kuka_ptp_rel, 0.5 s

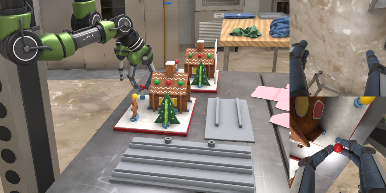R joints -52 -7 105 -16 -61 -155, 352 84 945, 1 0 -100, -86 -51 -1, 13, tips 0 -17 145, 12 14 147, -12 13 147. L joints 82 -3 89 0 -103 -1, 134 597 859, 6 38 -92, -14 -91 -39, 126, tips 0 75 145, 12 -74 147, -12 -74 147. Torso joints 788. Base. Camera 653 -1046 1334, -24 91 -35, 97 24 -3

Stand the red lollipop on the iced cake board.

R: PTP_REL {A1 0.09, A2 0.08, A3 0.00, A4 0.07, A5 -0.05, A6 -0.12}
R: GRIP(18.7)
R: SET_thumb({thumb_x 0.0, thumb_y -11.2, thumb_z 2.6})
R: SET_index({index_x 0.0, index_y 10.4, index_z 2.5})
R: SET_middle({middle_x 0.0, middle_y 9.4, middle_z 2.2})
